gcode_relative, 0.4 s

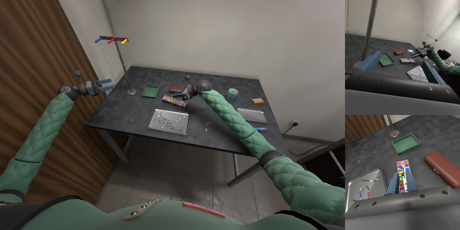R 798 23 89, 32 77 -56, 92 -39 -1, 18. L 733 403 213, 55 -83 -7, -80 -55 25, 110. Camera 139 8 657, 64 4 -76, 6 -100 0

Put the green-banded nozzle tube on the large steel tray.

T1 G91 G1 X0.3 Y1.0 Z-0.4 A0.0 B-0.5 C0.1 S0.2
T2 G91 G1 X-0.6 Y0.5 Z0.2
